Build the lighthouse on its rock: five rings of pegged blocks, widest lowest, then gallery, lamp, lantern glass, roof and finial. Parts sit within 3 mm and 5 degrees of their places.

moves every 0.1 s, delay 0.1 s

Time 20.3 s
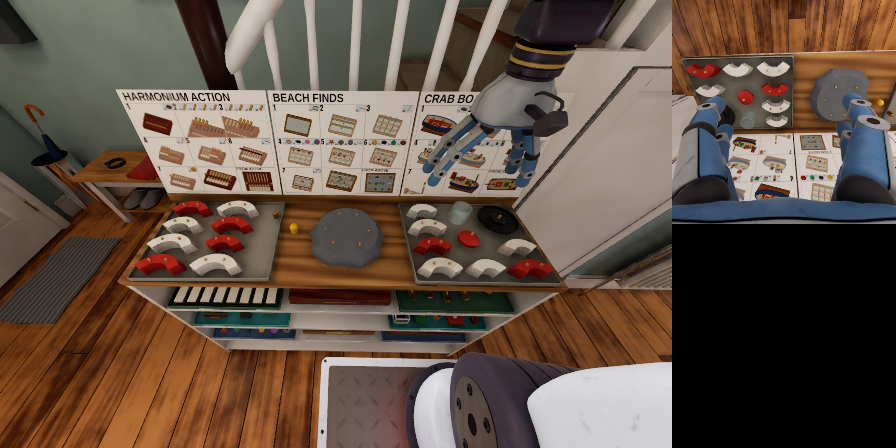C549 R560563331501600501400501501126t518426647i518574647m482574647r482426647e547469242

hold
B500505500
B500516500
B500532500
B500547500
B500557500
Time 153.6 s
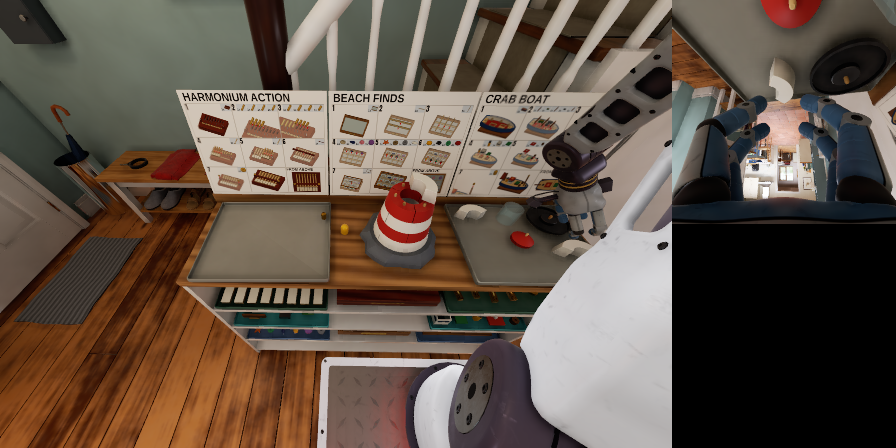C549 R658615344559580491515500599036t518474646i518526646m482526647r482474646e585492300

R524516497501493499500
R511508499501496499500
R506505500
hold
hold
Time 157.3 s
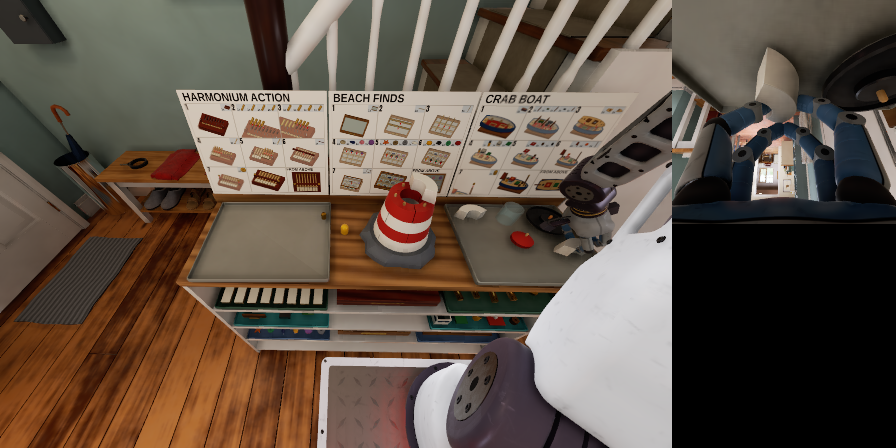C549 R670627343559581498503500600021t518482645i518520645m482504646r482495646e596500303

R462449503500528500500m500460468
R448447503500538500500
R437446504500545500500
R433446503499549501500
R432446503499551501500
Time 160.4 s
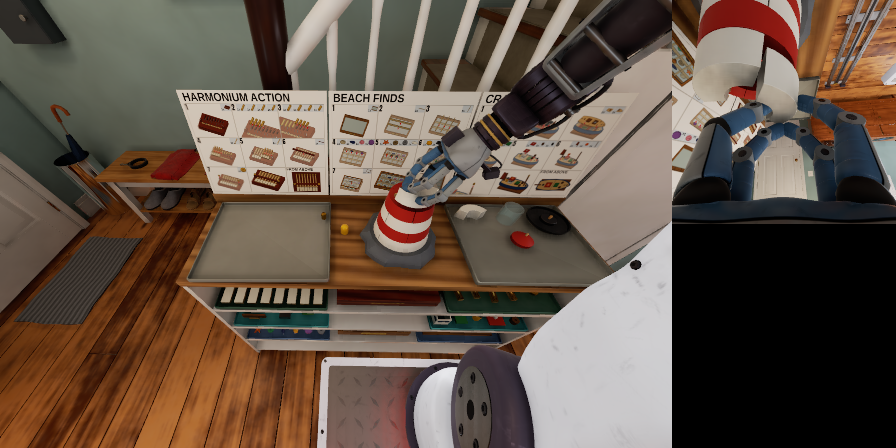C549 R543584346441581505490498401021t518483645i518520645m482504646r482495646e556473274

R500505502
R500505501
R500505501
R500505500
R500505499
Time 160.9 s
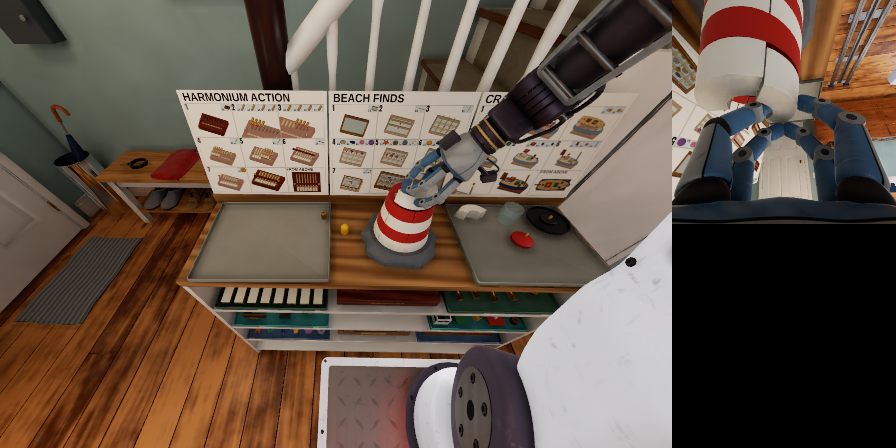C549 R543587347442581506487498401021t518483645i518520645m482504646r482495646e557474276

R500505500
R500503500
hold
Rt501527486i499459476
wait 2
R500501500t500514494i499477491m500477487r500523487
Rt499500500i500499500m500499500r500501500
R500500500i500501500m500501500r500499500
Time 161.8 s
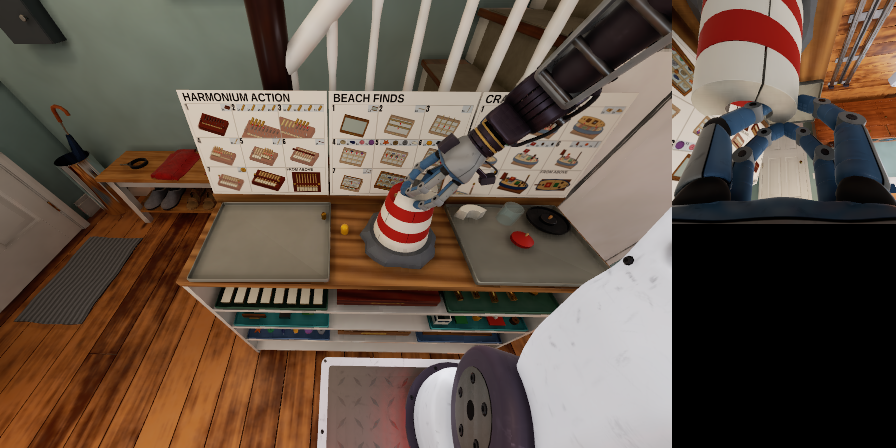C549 R543588346442581506487498401024t518481645i518521646m482505647r482493647e557474276

Rt500499500
Rm500500499r500500499
R500501500t500499499i500500499m500500499r500500499
Rt500496500i500504500m500504500r500496500
Rt501489501i500510501m500511500r500489500
Ri500510501m500514500r500485500
Rt501494501i500506501m500515500r500486500
R500498500t500500501i500501500m500511500
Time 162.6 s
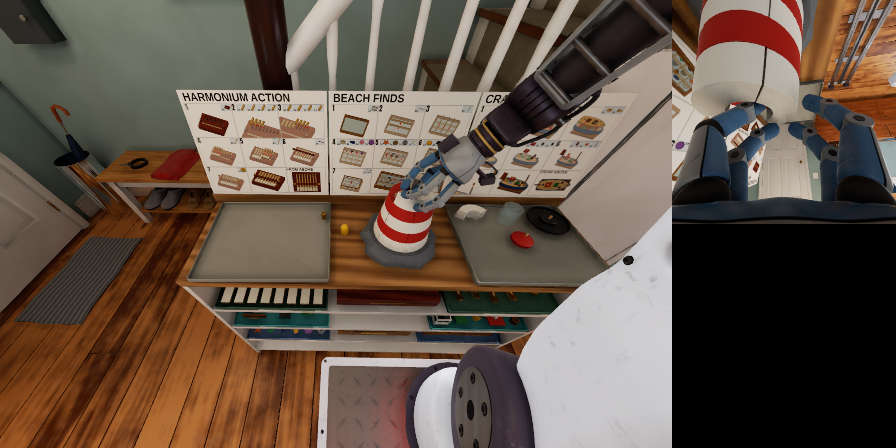C549 R543588346442581506487498401042t518472646i518530646m482515647r482484646e557474276

R500492500t500502500i500498500
R502485501t500503500i500497500r500498500
R510480505t500503500i500496500
R520480511500502501500
R535490518501503501500i500497500
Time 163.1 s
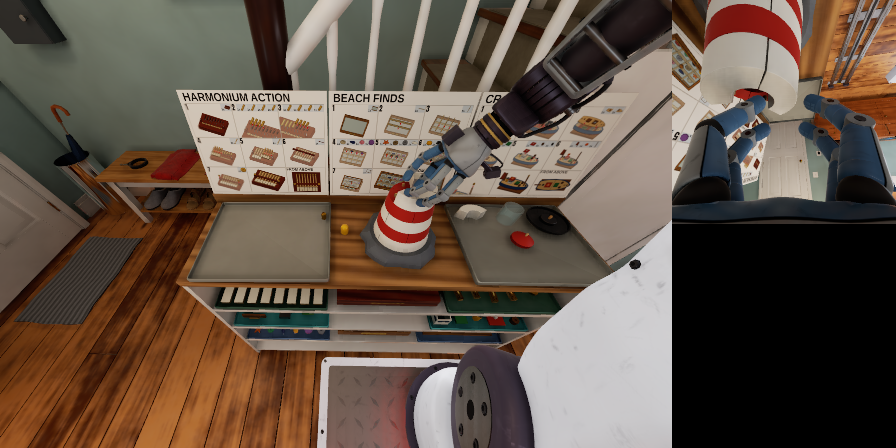C549 R544583347442581506487498401040t519473647i518529646m482526647r482475646e557473274

R547503524502504501500
R557519529502504501500i500498500
R560529530502504501500
R562536531503505501500
R561538531503505501500
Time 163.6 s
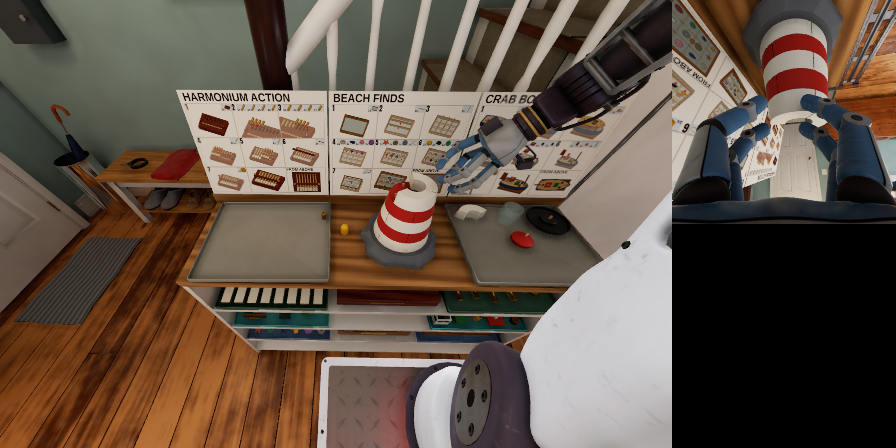C549 R568587359441580511481500402036t519474647i518526646m482526647r482475646e569479286

R561540531503505500500
R560541531503505500500
R555540527503505500500
R546540523502504500500
R530538516
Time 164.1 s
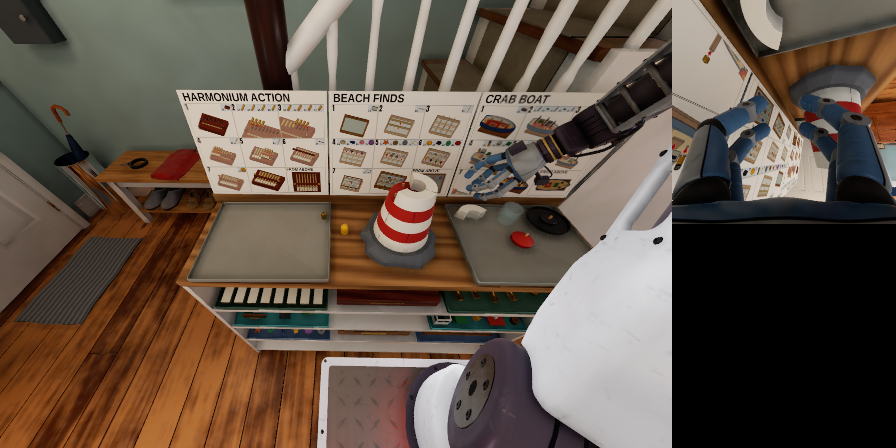C549 R601608376441578520472504404036t519474647i518526646m482526647r482475646e595502306

R517535510501502499500
R507526504
R502517501
R500508500
R499503500500500500500
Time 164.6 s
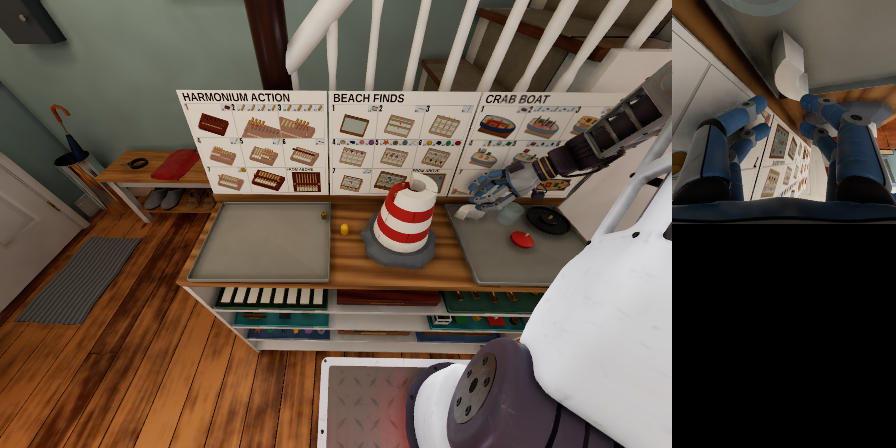C549 R608621379441578522470505405036t519474647i518526646m482526647r482475646e600509311

hold
hold
hold
R500503500
R499507500501499500500
R499514500
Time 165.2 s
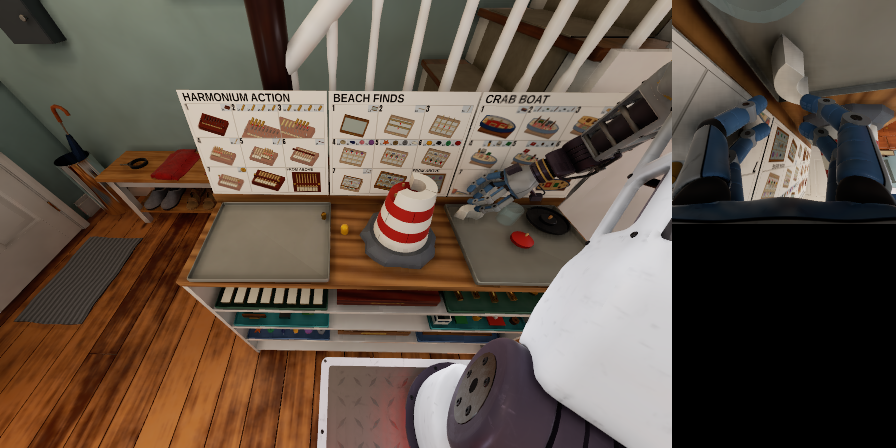C549 R608624379441578522471505405036t519474647i518526646m482526647r482475646e600510312

R499517500t500502500i500499500m500498500r500501500
R500516500t500505500i500496500m500495500r500504500
R500510500t500505500m500495500
R501505500t500505500i500496500m500495500r500504500
R500502500t500505500i500496500m500495500r500504500
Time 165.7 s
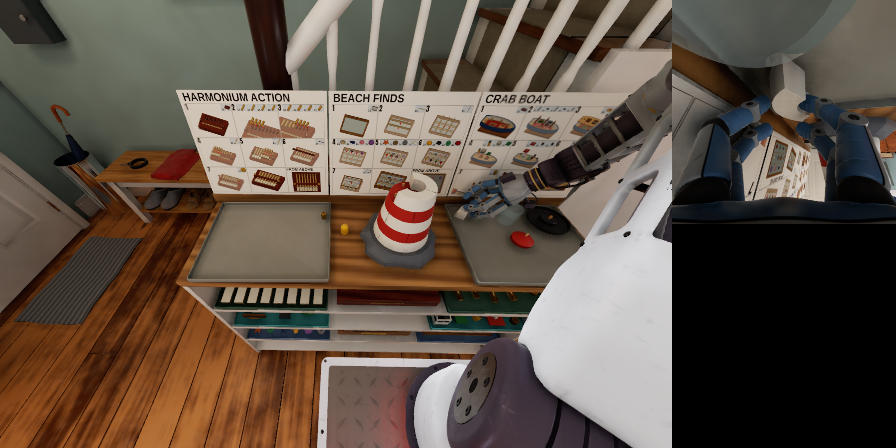C549 R608630379441578523471506404028t519479647i518523646m482522647r482478646e602514313

Rt500505500i500499500m500495500r500504500
Rt500500499i500501500m500495500r500504501
Rt500499499m500495500r500504500
Rm500495500r500504500
Rm500495500r500505500
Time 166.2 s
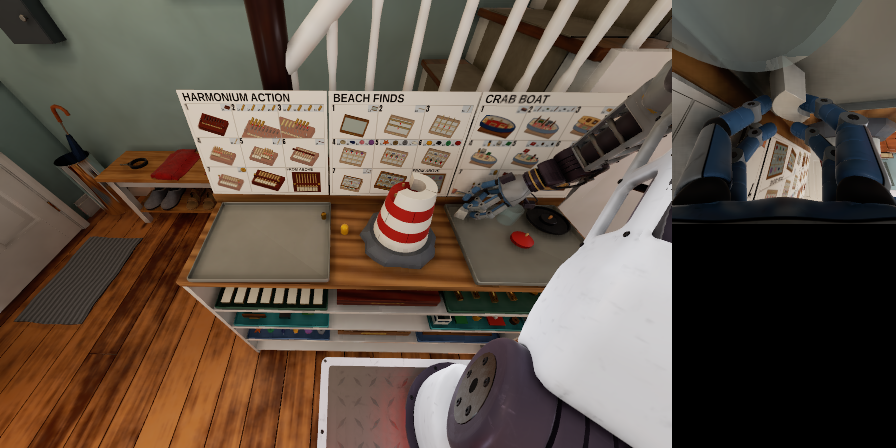C549 R608630379441578523471506404028t519480646i518523647m482514647r482484647e602514314

Rm500495500r500505500
Rm500495500r500505500
Rm500494500r500505500
Rm500494500r500505500
Rr500505500
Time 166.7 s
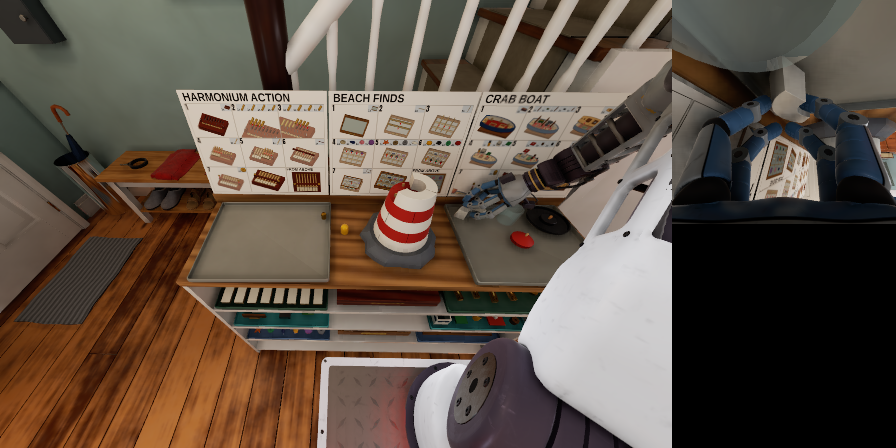C549 R608630379441578523471506404028t519480646i518523647m482507647r482490647e602514314

Ri500499500m500498499r500501500
Rt500512496i500482494m500483490r500517491
Rt500523490i500466485m500468479r500531480
Rt500530484i500458475m500460468r500540469
Ri500459476m500461470r500539471
hold
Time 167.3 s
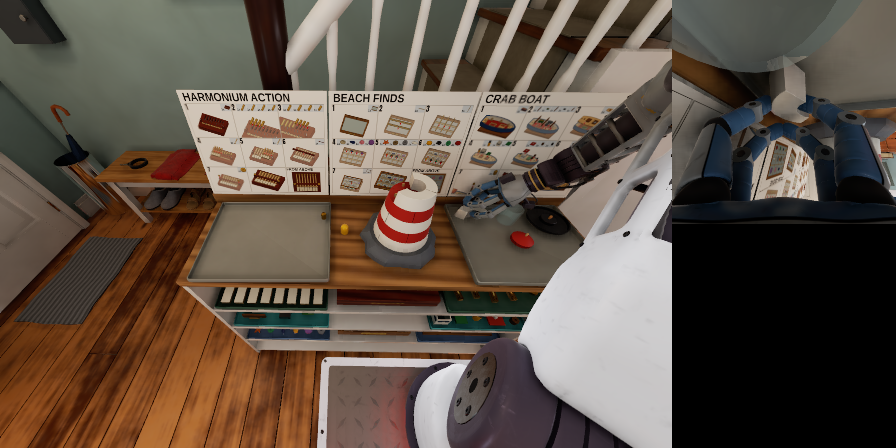C549 R608630379441578523471506404022t519482645i518520646m482503645r482494646e602514314

R500499500
R500494500t500528486
R500486500
R500472500
R499460500500499500500
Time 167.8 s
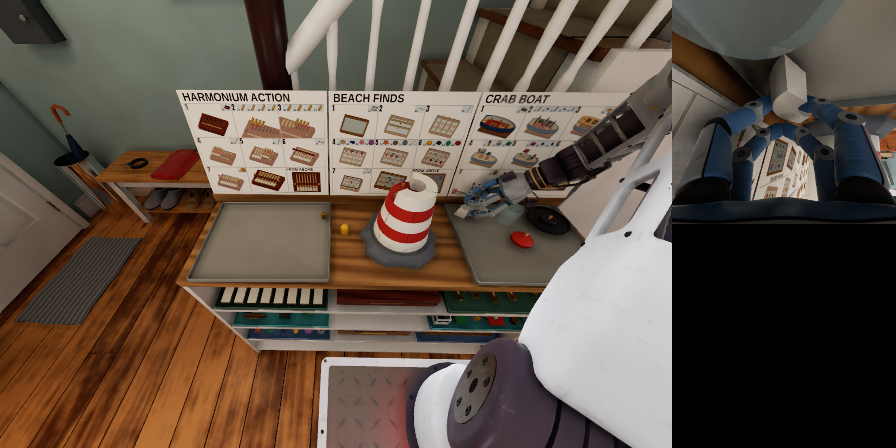C549 R607627379441578522471506404021t519483645i518520646m482503645r482494646e601513313

R493453498500497500500
R485451497500493500500
R470450493499488501500
R458450490499482501500
R447450488500478501500
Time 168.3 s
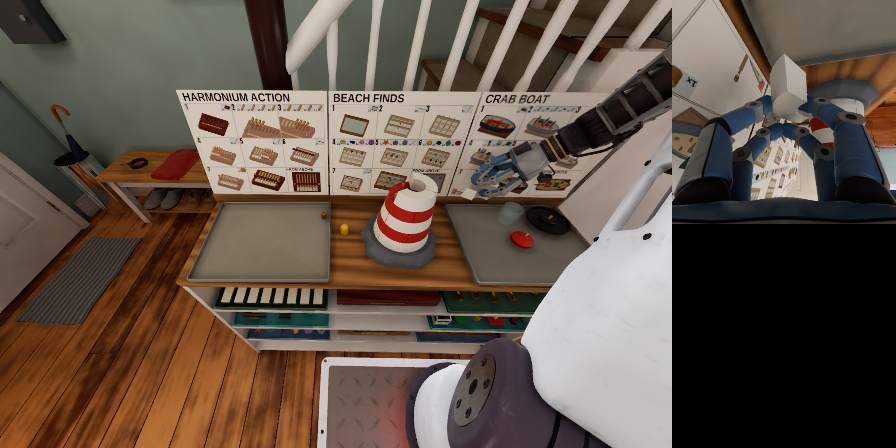C549 R601604378439578517480506402021t519483645i518521646m482503645r482494646e593500306

R441449487500475501500
R438452486500474501500
R437456485499474501500
R437468485499474501500
R437480486499474501500
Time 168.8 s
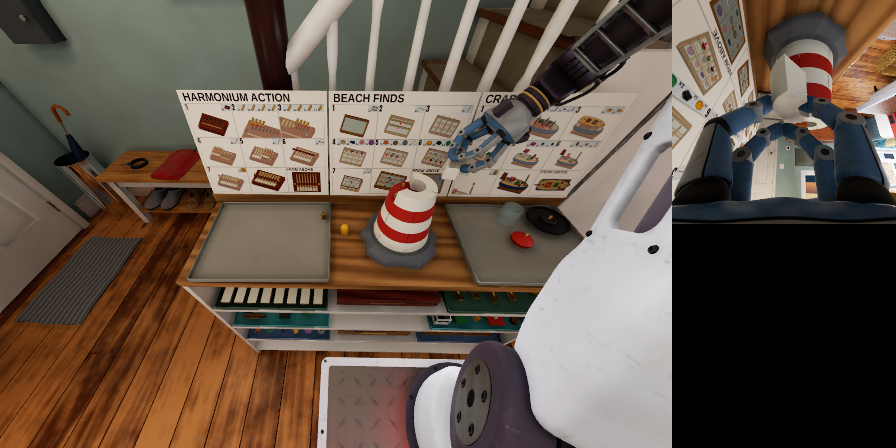C549 R572580370438578491521505402021t519483645i518521646m482503645r482494646e574488300

R439491486500474501500
R442497486500475501500
R452502489500480501500
R464507492499485500500
R479513495499491500500
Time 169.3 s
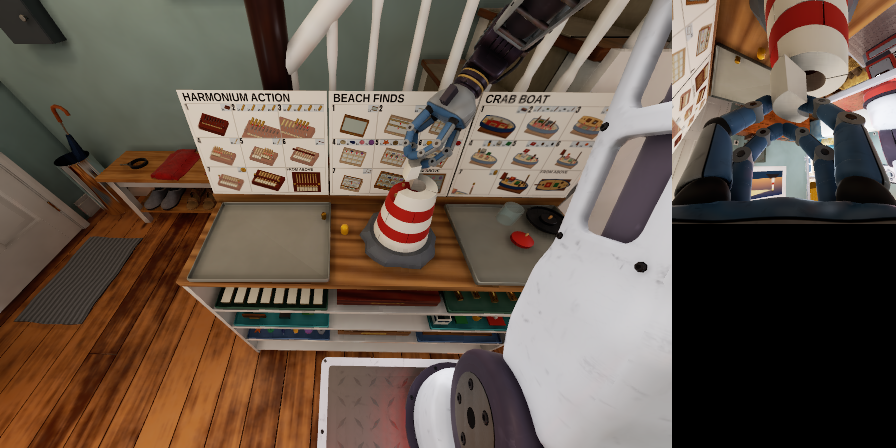C549 R542575362447577465560505420021t519483645i518521646m482503645r482494646e559485301

R489519498
R497518499
R499514500
R501507500
hold
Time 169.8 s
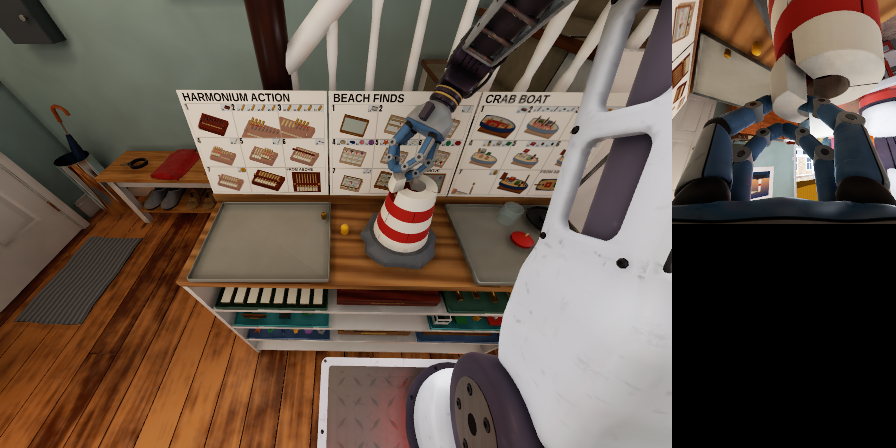C549 R536583361450577460566504425021t519483645i518521646m482503645r482494646e556487305

R500500500501500500500
R500500500
hold
hold
hold
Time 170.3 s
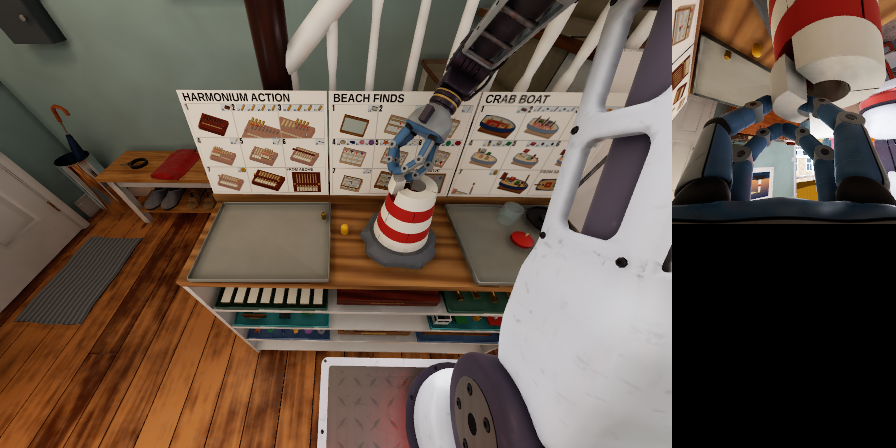C549 R537583361450577461566505425021t519483645i518521646m482503645r482494646e556487305

R501502499500499500500
R502503498500497500500
R503505497500497499500i501458475
R502504497500497499500
R501505498
R500505500
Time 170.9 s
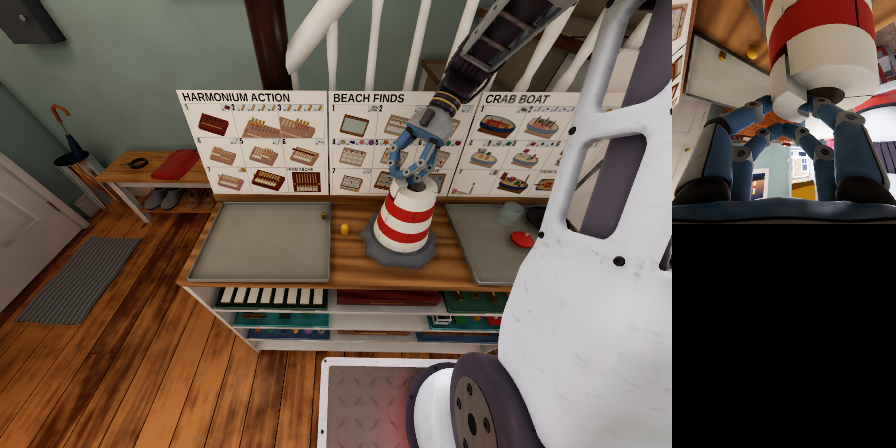C549 R538585360452577459569504428021t519483645i518520646m482503645r482494646e556487305

R501505500
R500505500
R500505500
R500505500
hold
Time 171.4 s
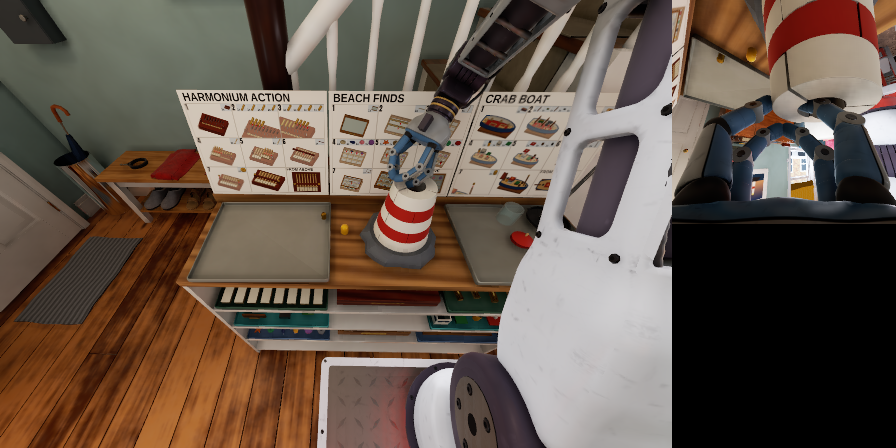C549 R538588360452577459569504428021t519483645i518520646m482503645r482494646e556488307

R500502500
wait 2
R500501500t500514494i501477490m500478487r500522488
R500500500t501500500i500499500m500499500r500501500
Rt500499500i500501500m500501500r500499500
hold
Rt499500500m500500499r500500499
Rt500499500i500500499
Rt500495500i500504500m500504500r500496500
Rt500489500i500509500m500512500r500488500
Rt500491501m500515501r500485501
